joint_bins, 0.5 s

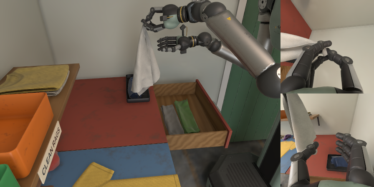R joints -5 -8 15 129 -26 -37 97, 614 -241 1124, 99 10 -9, 10 -100 1, 47, tips 0 -33 145, 23 31 147, 0 32 147, -23 32 147. L joints 67 18 -52 100 -37 -47 -111, 710 -102 1294, 81 -54 -24, 9 -30 95, 0, tips 0 0 140, 23 2 142, 0 -15 149, -23 1 143. Torso joints 814. Base. Camera 814 790 1511, -6 -84 -54, -100 9 -3

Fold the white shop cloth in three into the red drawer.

128 128 128 128 128 128 128 96 128 128 128 128 128 128 128 128 128 128 128 128 128 128 128 128 128 128 128 0 128 128 128 128 128 128 128 128 128 128 128 128 128 128 128 128
